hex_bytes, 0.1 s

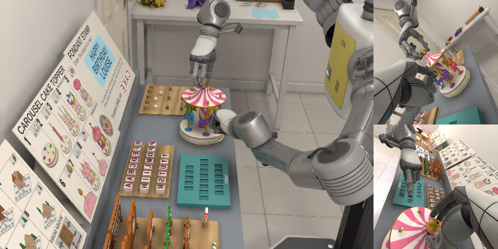R 79 662 1382, 2 100 -4, -48 -2 -88, 37, tips 14 23 134, 26 76 136, 7 77 136, -11 45 65. L 121 758 1192, -28 89 35, 26 42 -87, 0, tips 27 -85 102, 31 -119 131, 5 -44 70, -10 -41 63. Base. Camera 1768, 2 51 86, 100 -3 0

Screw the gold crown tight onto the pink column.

800800800800800800A79800800800800800800800800800800800800800800800800800800FFF800800800800800800800800800800800800800800800
